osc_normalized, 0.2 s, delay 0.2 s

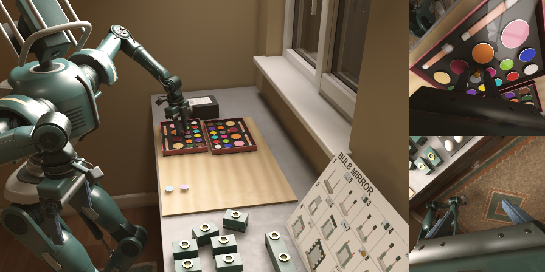R 321 -451 319, 0 0 -100, 0 -100 0, 110. L 294 466 51, 16 -8 -98, 44 90 0, 32. Base. Camera 754 -1053 878, -20 86 -48, 98 21 -3

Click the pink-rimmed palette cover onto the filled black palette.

[0.000, 0.000, 0.000, 0.000, 0.000, 0.000, -1.00, 0.003, 0.001, 0.116, 0.000, 0.000, 0.000, -0.31, 0.000, 0.000, 0.000]
